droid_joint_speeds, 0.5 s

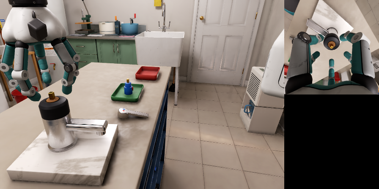R joints -36 36 93 0 51 21, 529 341 188, 0 0 -100, 97 25 0, 79, tips 0 -47 147, 45 -15 147, 28 39 147, -28 38 147, -45 -14 147. Torso joints 758. Base. Camera 150 504 333, 56 -71 -43, -79 -61 -1

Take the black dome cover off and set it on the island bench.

[0.00, 0.14, 0.01, 0.00, -0.15, 0.00, 0.61, 0.000, 0.016, 0.000, -0.015, 0.006, 0.000, -0.008, -0.011, 0.000, 0.008, -0.011, 0.000, 0.017, 0.004, 0.000, 0.000, 0.000, 0.000, 0.000]
